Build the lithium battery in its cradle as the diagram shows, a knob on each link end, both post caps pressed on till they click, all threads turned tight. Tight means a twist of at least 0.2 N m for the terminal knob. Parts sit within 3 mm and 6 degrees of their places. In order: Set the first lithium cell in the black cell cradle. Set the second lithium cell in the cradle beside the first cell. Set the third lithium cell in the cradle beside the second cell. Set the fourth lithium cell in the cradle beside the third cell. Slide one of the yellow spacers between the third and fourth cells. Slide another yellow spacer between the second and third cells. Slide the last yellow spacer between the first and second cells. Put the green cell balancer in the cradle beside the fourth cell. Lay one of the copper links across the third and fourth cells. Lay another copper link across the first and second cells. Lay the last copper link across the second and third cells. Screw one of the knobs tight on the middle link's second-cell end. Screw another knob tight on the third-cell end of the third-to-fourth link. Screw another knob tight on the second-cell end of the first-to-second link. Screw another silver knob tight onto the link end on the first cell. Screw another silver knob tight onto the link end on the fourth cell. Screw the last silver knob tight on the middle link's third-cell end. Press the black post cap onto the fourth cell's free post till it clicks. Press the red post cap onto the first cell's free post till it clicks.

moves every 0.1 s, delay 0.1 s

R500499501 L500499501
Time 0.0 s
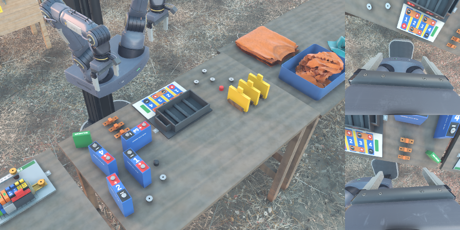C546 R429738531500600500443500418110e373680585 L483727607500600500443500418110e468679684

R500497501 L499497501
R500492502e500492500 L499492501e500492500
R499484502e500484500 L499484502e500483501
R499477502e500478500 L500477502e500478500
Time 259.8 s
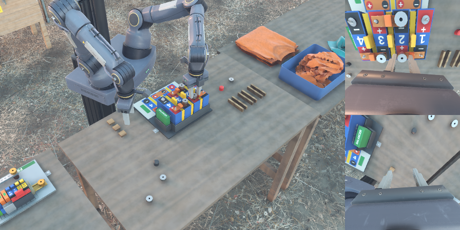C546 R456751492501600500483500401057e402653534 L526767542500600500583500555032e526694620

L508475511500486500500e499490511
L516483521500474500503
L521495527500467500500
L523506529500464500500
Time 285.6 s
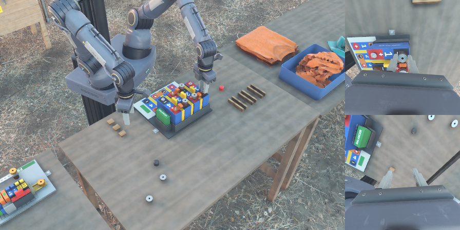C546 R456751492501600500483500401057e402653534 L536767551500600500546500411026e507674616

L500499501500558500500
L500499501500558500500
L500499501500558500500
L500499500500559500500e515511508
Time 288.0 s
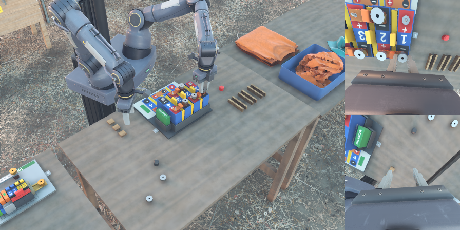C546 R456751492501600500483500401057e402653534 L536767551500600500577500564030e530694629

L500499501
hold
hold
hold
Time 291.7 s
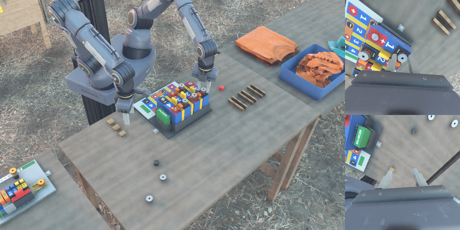C546 R456751492501600500483500401057e402653534 L536767551500600500594500466032e503672612

hold
hold
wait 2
L499499501500524500500
L499499501500547500500
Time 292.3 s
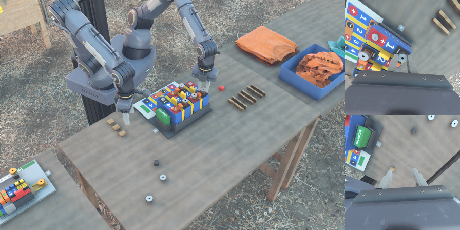C546 R456751492501600500483500401057e402653534 L536767551500600500594500466024e503672612

L499499501500558500500
L499499501499558500500
L500499501499558500500e516507511
L500499501500558500500
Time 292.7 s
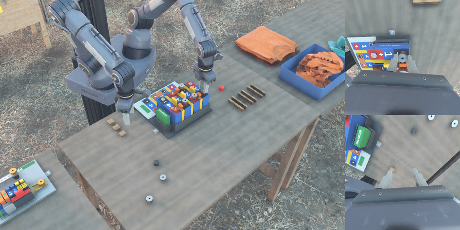C546 R456751492501600500483500401057e402653534 L536767551500600500546500411024e507674616

L500499501500558500500
L500499501500558500500
L500499501500557500500
L500499501500558500500
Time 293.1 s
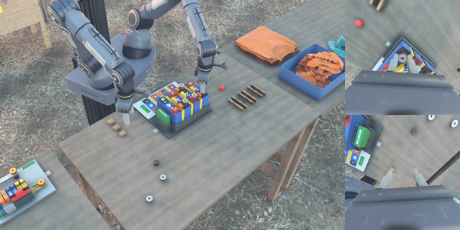C546 R456751492501600500483500401057e402653534 L536767552500600500465500406024e513676619

L499499500500558500500e514511507
L499499500500557500500
L499499500500558500500
L499499500500557500500
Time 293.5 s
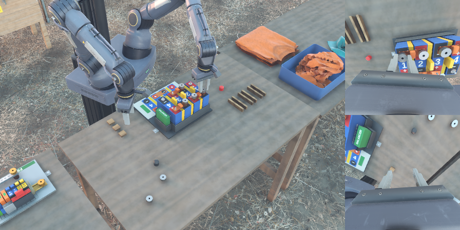C546 R456751492501600500483500401057e402653534 L536767552500600500407500463024e518680623

L499499500500558500500
L499499500500557500500
L499499500500559500500e512513505
L499499500500558500500
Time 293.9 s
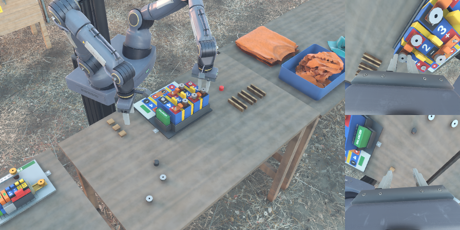C546 R456751492501600500483500401057e402653534 L536767552500600500410500544024e522684625

L499499500500558500500
L499499500500558501500
L498499501500558501500
L498499501500558500500
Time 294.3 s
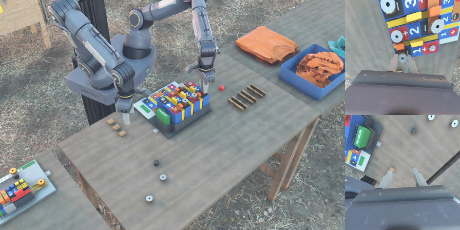C546 R456751492501600500483500401057e402653534 L537767552500600500473500596024e526688627

L498499501500558500500e509513503
L498498501500557500500
L498498501500545500500
L499498501500534500510
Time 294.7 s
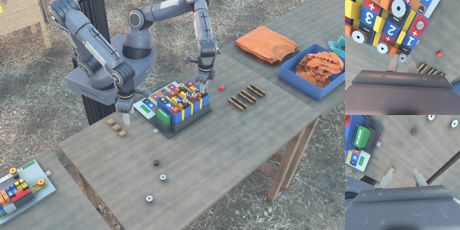C546 R456751492501600500483500401057e402653534 L537767551500600500553500585024e529693628

L499498501500519500508
hold
L499498501500501500500
L499500501
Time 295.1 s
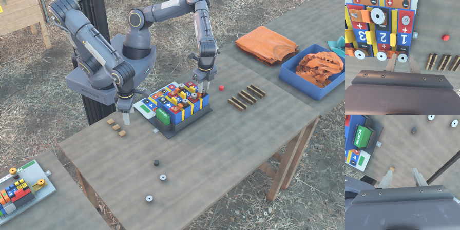C546 R456751492501600500483500401057e402653534 L536767551500600500577500564034e530694629

hold
hold
hold
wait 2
L500499501500477500500
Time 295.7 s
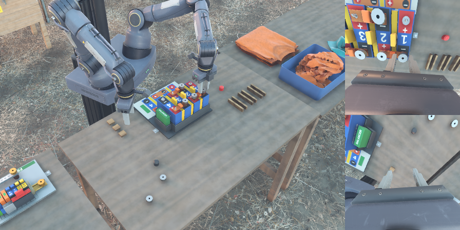C546 R456751492501600500483500401057e402653534 L536767551500600500577500564032e530694629

L500499501500454500500e496495498
L499499501500444500500
L499499502500444500500
L500499501500444500500
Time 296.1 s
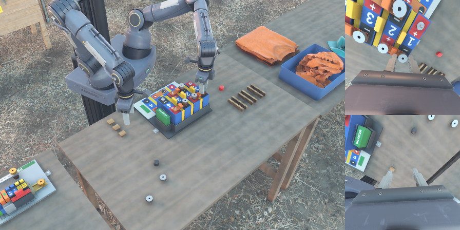C546 R456751492501600500483500401057e402653534 L536767551500600500534500594032e528692628

L500499501500443500500
L500499501499443500500e494491497
L499499502499444500500
L499500502500444500500
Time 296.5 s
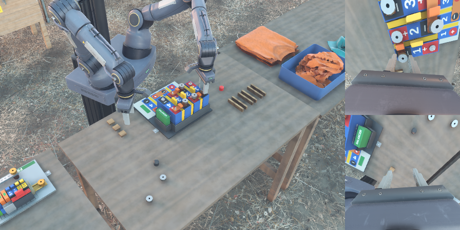C546 R456751492501600500483500401057e402653534 L536767551500600500455500589032e525687626

L499499501500443500500
L499499501500444500500
L499499501500444500500e492494495
L500499501500443500500
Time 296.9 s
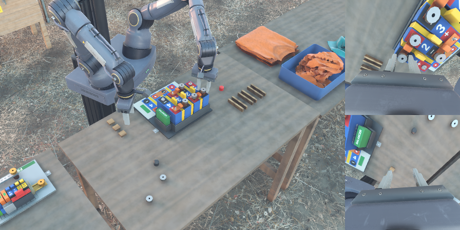C546 R456751492501600500483500401057e402653534 L536767552500600500402500519032e520682624

L500499501500443500500
L499499501500443500500
L499499501500444500500
L500499502499443500500
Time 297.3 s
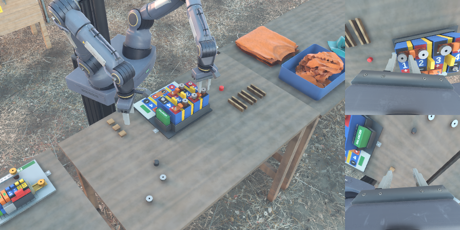C546 R456751492501600500483500401057e402653534 L536767551500600500413500450032e517680622

L500499501499444500500
L499499501500443500500e491494493
L499499501500443500500
L500500502500444500500
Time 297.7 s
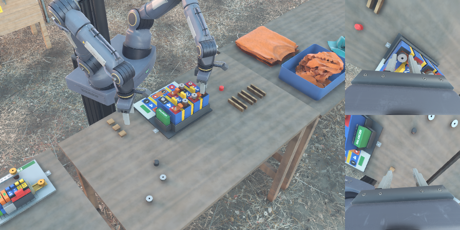C546 R456751492501600500483500401057e402653534 L536767551500600500478500402032e512676619

L500500501500445500500
L499499501500455500500
L499499501499467500500
L500499502499482500500
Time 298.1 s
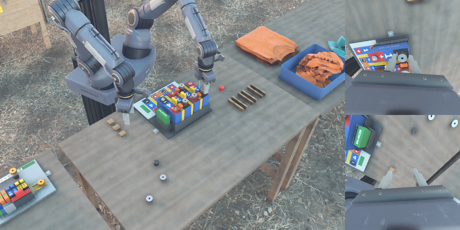C546 R456751492501600500483500401057e402653534 L536767551500600500551500414032e507674616

hold
hold
L499499501500500500468
hold
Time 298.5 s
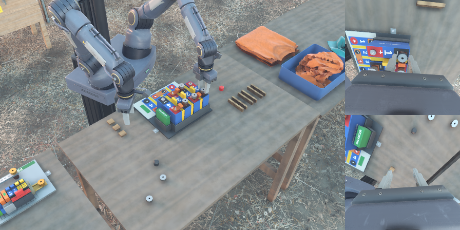C546 R456751492501600500483500401057e402653534 L536767551500600500564500423032e506673615

hold
hold
hold
hold
L500500501500523500500
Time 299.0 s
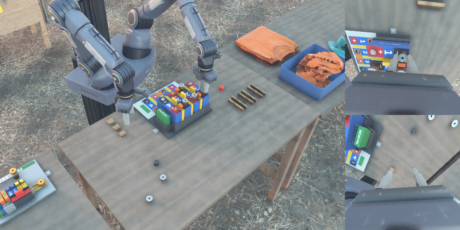C546 R456751492501600500483500401057e402653534 L536767551500600500564500424024e506673615

L500500501500546500500
L500500501500556500500e515508509
L500500501500556500500
L500500501500556500500
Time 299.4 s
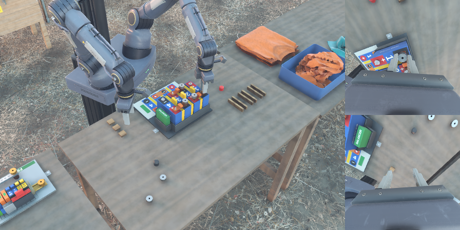C546 R456751492501600500483500401057e402653534 L536767552500600500517500402024e510675618

L500500501500557500500
L500500501500557500500
L500499500500557500500e513510507
L500499500500556500500
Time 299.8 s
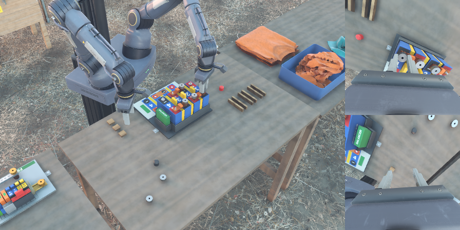C546 R456751492501600500483500401057e402653534 L536767552500600500440500420024e515678621

L500499500500556500500
L499499500499557500500
L499499500499557500500
L499499500499557500500e512512506
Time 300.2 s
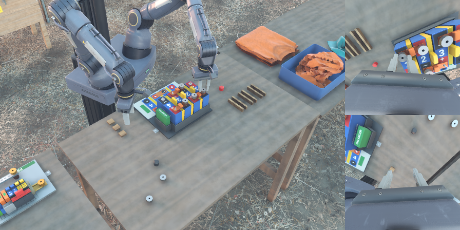C546 R456751492501600500483500401057e402653534 L536767552500600501401500488024e519681623

L499499500500556500500
L499499500500557500500
L499499500500556500500
L499499500500557500500
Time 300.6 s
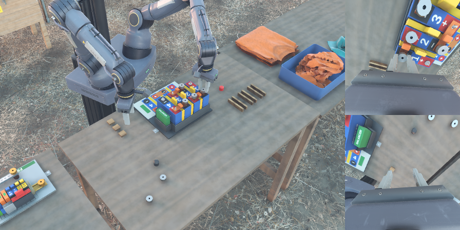C546 R456751492501600500483500401057e402653534 L537767552500600500423500564024e523685625

L498499500500558501500e510513505
L498499500500557501500
L498499501500556501500
L498499501500557500500
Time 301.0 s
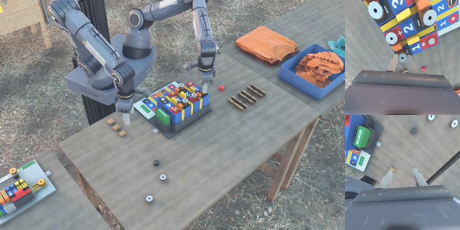C546 R456751492501600500483500401057e402653534 L537767552500600500495500600024e527690627

L498499501500555500500e508513503
L498499501500546500500
L498499501500534501500
L499499501500520501500
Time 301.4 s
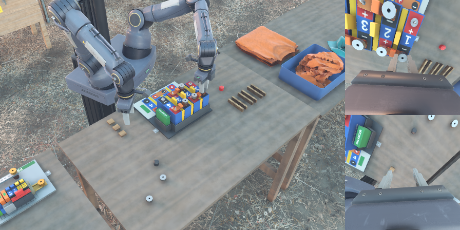C546 R456751492501600500483500401057e402653534 L536767551501600500564500576025e530694628

hold
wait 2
L499499501500501500510
L499499501500501500506
hold
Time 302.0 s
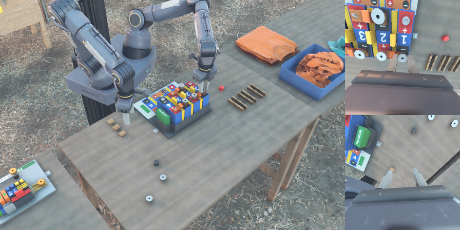C546 R456751492501600500483500401057e402653534 L536767552500600500576500565026e530695629

hold
hold
hold
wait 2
R505506494500496500500 L500488502500499499500
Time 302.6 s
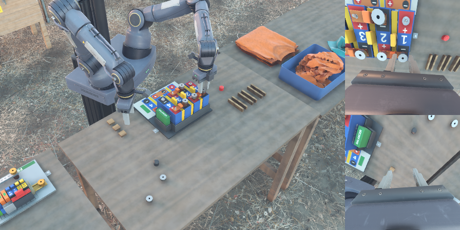C546 R456751492501600500483500401057e402653534 L536767551500600500577500564032e530695628

R511514486500492500497 L500476505500496499503
R518522478500488500500 L500475517499485500500
R524528472499484500500 L501481531499473500505
R527531468499482500500 L502488541500466500500
